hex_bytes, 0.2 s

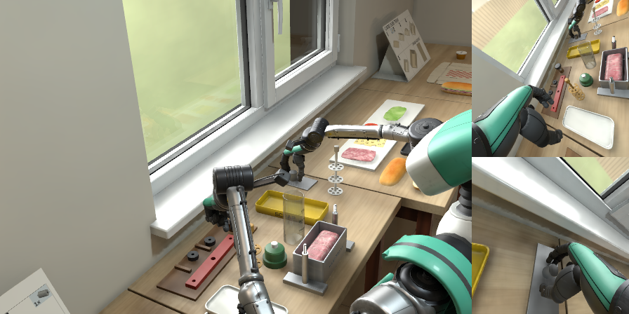R 143 867 1535, 1 100 -1, -58 1 82, 44, tips 15 18 124, 24 76 125, 6 77 125, -10 40 66, -21 39 59. L -45 661 923, 0 100 -1, 25 -1 -97, 55, tips 15 -12 124, 24 -82 126, 7 -81 125, -10 -40 66, -21 -39 59. Base. Camera 897, -3 46 89, 100 6 0

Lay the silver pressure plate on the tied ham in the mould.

8008007FC8008008008B48008008008008008008008008008008008008008008008008008008008008006EC800800800800800800800800800800800800800800800800800800
